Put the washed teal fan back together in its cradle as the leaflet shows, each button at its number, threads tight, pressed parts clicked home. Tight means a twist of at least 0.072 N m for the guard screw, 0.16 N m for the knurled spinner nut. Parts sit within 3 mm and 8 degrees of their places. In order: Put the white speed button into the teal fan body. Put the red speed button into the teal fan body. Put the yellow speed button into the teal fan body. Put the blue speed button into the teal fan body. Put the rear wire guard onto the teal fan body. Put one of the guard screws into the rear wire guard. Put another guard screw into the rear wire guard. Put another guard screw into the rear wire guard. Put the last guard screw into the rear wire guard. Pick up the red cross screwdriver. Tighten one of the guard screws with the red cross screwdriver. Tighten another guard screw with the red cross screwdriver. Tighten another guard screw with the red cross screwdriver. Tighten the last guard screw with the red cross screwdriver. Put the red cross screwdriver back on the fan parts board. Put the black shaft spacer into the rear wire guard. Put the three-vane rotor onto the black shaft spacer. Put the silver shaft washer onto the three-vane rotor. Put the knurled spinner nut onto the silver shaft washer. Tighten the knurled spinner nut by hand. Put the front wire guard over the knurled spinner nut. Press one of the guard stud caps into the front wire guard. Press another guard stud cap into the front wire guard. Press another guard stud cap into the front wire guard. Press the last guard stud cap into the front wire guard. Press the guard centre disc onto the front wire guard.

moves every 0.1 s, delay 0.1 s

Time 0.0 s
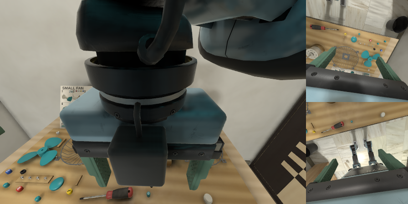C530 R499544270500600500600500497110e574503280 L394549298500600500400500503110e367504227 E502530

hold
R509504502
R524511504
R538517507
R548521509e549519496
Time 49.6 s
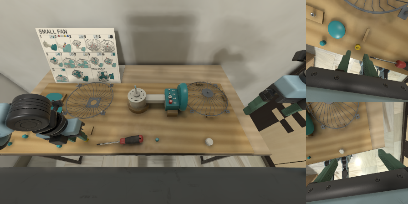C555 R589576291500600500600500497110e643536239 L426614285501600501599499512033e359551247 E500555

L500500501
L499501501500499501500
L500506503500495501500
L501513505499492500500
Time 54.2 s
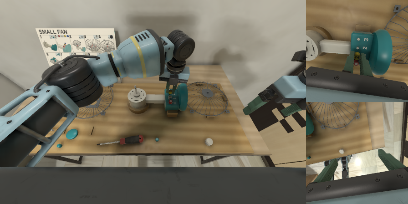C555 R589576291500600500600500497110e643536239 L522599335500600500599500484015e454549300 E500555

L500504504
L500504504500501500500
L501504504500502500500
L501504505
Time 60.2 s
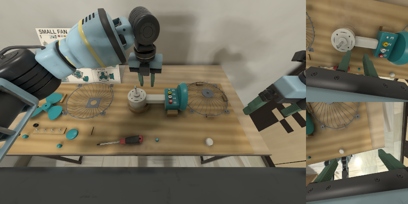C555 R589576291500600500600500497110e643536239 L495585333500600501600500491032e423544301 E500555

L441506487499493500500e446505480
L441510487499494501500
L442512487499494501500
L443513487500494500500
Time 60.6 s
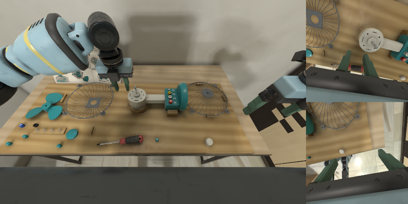C555 R589576291500600500600500497110e643536239 L467587327500600500600500503032e399545293 E500555

L443513488500493500500
L443514488500493500500e457502462
L444513488500494500500e462500461
L443513488499494500500e465500459
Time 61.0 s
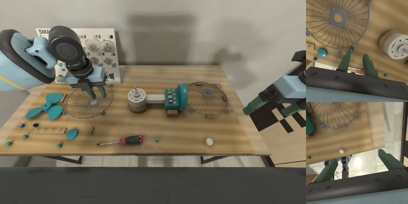C555 R589576291500600500600500497110e643536239 L442593322500600501599500513032e379547278 E500555

L443513488499494500500e469500458
L443513488500493500500e473499458
L443512488500493501500e477498459
L443513487500494501500
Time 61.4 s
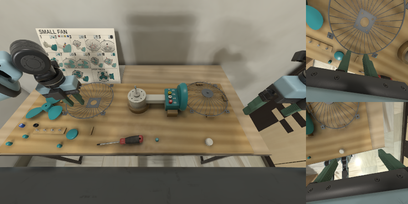C555 R589576291500600500600500497110e643536239 L417598317501600500598499522032e365547260 E500555

L443513488500494500500
L443513488500493500500
L443512488500493500500
L443512489500494500500
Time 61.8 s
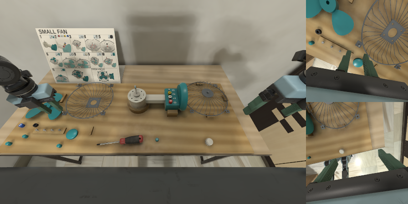C555 R589576291500600500600500497110e643536239 L392604312500600500595500531032e357545243 E500555

L444513489500494500500
L445513488500494500500
L446512488500494501500
L451511490500494501500
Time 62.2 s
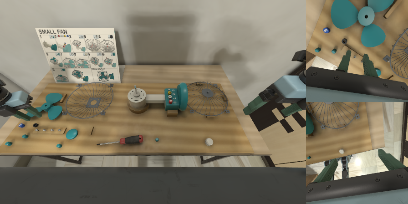C555 R589576291500600500600500497110e643536239 L371608308501600500592500539032e354543232 E500555

L458510491500495500500
L466508493500496500500
L474505495501497501500
L485503497
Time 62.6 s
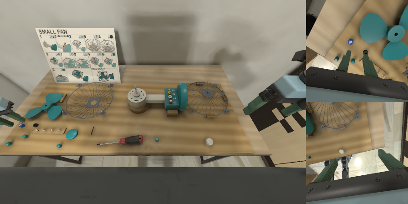C555 R589576291500600500600500497110e643536239 L351613304500600500589500546032e354542228 E500555

hold
L500500500
hold
L500500500500498500493
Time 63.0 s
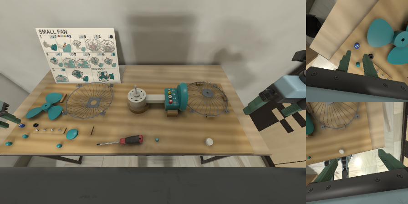C555 R589576291500600500600500497110e643536239 L345614303500600500588500548032e354542228 E500555

L499502502500488500500
L497504504499476500500
L496506505499468500500
L496508505500464500500
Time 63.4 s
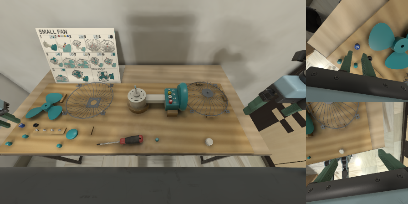C555 R589576291500600500600500497110e643536239 L344615304500600500578500563025e354542229 E500555

L496514504500466500500
L497518503500473500500
L498518502500484500500
L499515501500494500500
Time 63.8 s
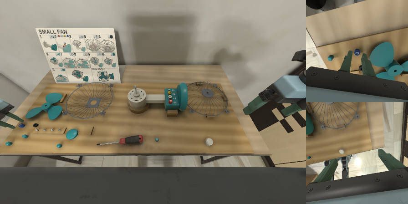C555 R589576291500600500600500497110e643536239 L343620305500600500540500592025e355545232 E500555

L500508500
hold
L500500500
hold
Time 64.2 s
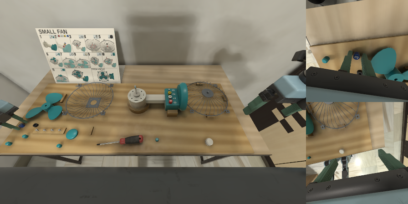C555 R589576291500600500600500497110e643536239 L343624305500600500535500594025e355546233 E500555

L500500500500500500474
hold
hold
hold
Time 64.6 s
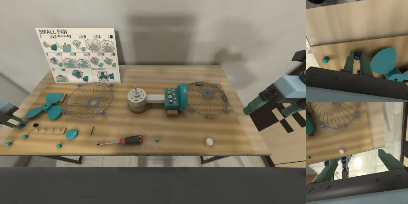C555 R589576291500600500600500497110e643536239 L343624305500600500535500594016e355546233 E500555

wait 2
L500490500
L502480501500501500500
L516473503500503500500
L532472507500505500500
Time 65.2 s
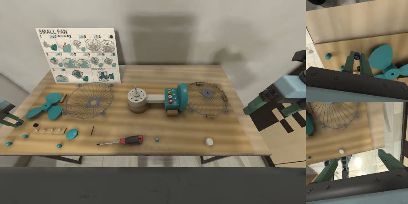C555 R589576291500600500600500497110e643536239 L344619306500600500536500593016e355545232 E500555

L547477510500508500500
L556483512500510500500e501500510
L559487512499510500500e502500516
L559486513500510499500
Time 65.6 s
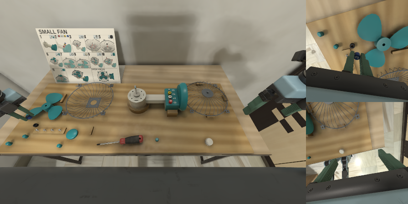C555 R589576291500600500600500497110e643536239 L365610310499600500547500588016e355544233 E500555

L559486513500510499500
L559486512499510500500
L559487513500510500500
L559487513500510500500
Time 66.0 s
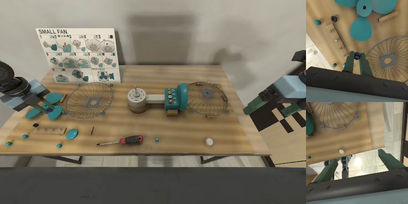C555 R589576291500600500600500497110e643536239 L387604314500600500558500581016e357545243 E500555

L559486513500510499500
L560486513500510499500
L559486512500510500500e524501542
L560486512500510500500e528499543
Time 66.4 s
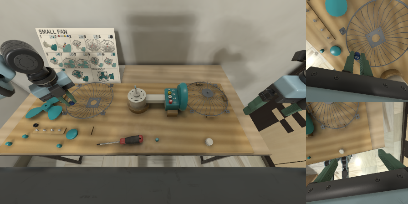C555 R589576291500600500600500497110e643536239 L416598320500600500571500570016e364548259 E500555

L559486513500510500500e532500542
L558487513500510500500e536499541
L559486513500510500500e540498540
L559487512500510500500e542496537
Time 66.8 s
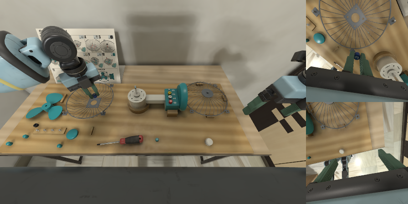C555 R589576291500600500600500497110e643536239 L442592326500600500581500559016e378548278 E500555

L559486513500510499500e545494534
L559486513500510499500e547492530
L560487513500510499500
L560489513501510500500
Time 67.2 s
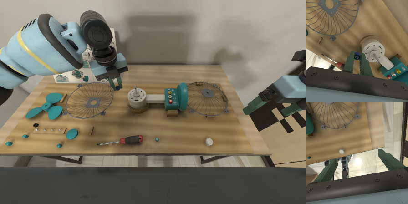C555 R589576291500600500600500497110e643536239 L464586330500600499588500548016e398545292 E500555

L560494513501510500500
L560500513500510500500
L560504513500510499500
L560506514501510499500e560494506
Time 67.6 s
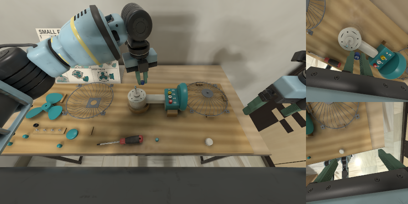C555 R589576291500600500600500497110e643536239 L490584335500600499594501534016e423543301 E500555

L560507513501510500500
L556509512501509500500
L542520509501507499500
L526529507501504499500
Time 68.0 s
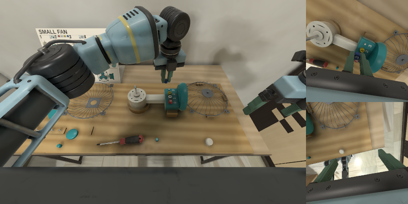C555 R589576291500600500600500497110e643536239 L518588340500600499598501519016e450541301 E500555

L512531504500502499500
L503525502
L499514501
L499505501
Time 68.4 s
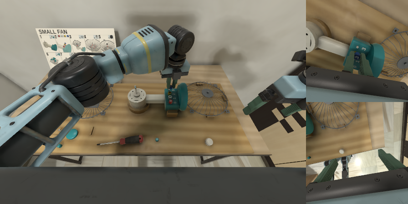C555 R589576291500600500600500497110e643536239 L523599342500600499599500516016e459547299 E500555

hold
L500500500
hold
L500501501
L499503503
L499504504
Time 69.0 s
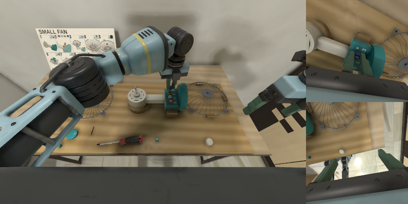C555 R589576291500600500600500497110e643536239 L523600342500600500599500516016e459547299 E500555

L499504505
L499504504
L499504504
L499504503
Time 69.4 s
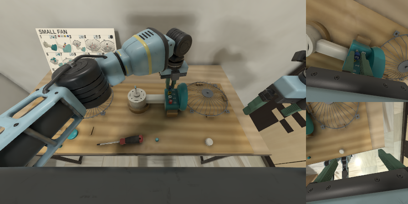C555 R589576291500600500600500497110e643536239 L522601344500600500599500516016e460548298 E500555

L500505502
L500505501
L501505500
L500505500
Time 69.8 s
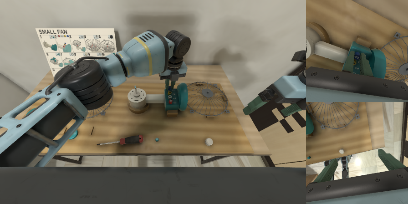C555 R589576291500600500600500497110e643536239 L522604345500600500599500516016e461549298 E500555

L500506500
L500506500
L500506500
L500500500
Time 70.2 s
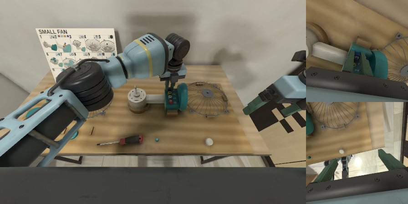C555 R589576291500600500600500497110e643536239 L522606345500600500599500516016e461550298 E500555

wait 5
L500502500
L500504500
L500506500
L500508500
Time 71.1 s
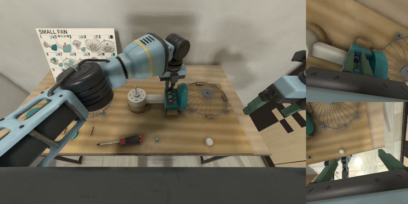C555 R589576291500600500600500497110e643536239 L522606345500600500599500516016e461550298 E500555

L500510500
L500512499
L500513499
L499513498
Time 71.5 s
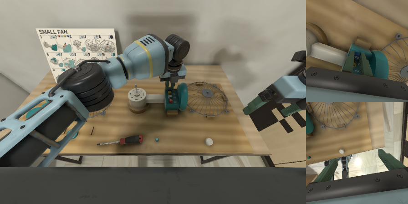C555 R589576291500600500600500497110e643536239 L522606345501600501599499516016e461551298 E500555

hold
hold
hold
L499507497
L499503497
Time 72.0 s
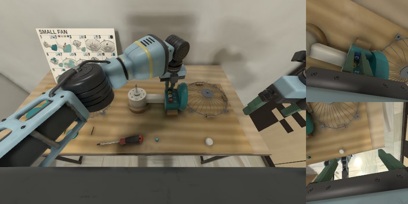C555 R589576291500600500600500497110e643536239 L522607346501600501599499516016e461551298 E500555

L499500497
L499497497
hold
hold
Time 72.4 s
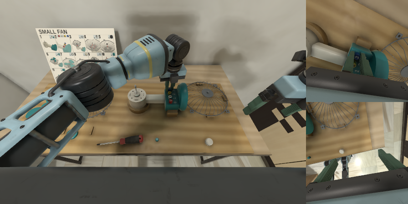C555 R589576291500600500600500497110e643536239 L522606345500600500599500516016e461551298 E500555

hold
L500498500
L500497500
hold
hold
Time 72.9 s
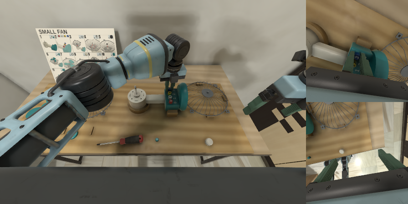C555 R589576291500600500600500497110e643536239 L522606345500600500599500516016e461551298 E500555

hold
L500500500
hold
hold
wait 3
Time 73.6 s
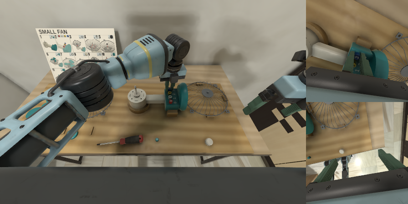C555 R589576291500600500600500497110e643536239 L522606345500600500599500516016e461551298 E500555

hold
hold
L500500500500500500512
hold
hold
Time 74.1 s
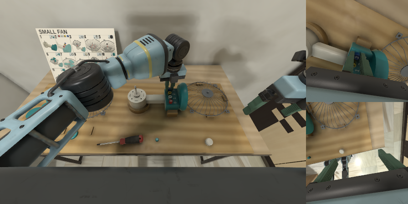C555 R589576291500600500600500497110e643536239 L522606345501600500599499516021e461551298 E500555

hold
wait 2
L500489500
L500477500
L497463500500497500500
